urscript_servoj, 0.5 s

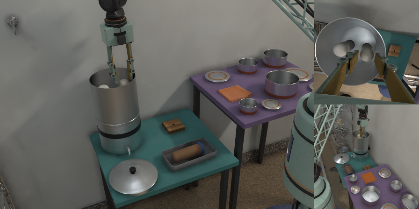R joints -1 44 92 0 44 39, 871 14 354, 0 0 -100, -61 -79 0, 56. Torso joints 152. Base. Camera 111 1046 983, 42 -74 -53, -88 -47 -6
servoj([-0.0169, 0.7631, 1.6087, -0.0018, 0.7701, 0.6755])
rq_move(174)
set_torso([0.152])
set_base([0.000, 0.000, 0.0000])

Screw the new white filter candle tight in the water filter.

servoj([-0.0165, 0.7635, 1.6132, -0.0035, 0.7641, -0.1453])
rq_move(173)
set_base([0.000, 0.000, -0.0005])
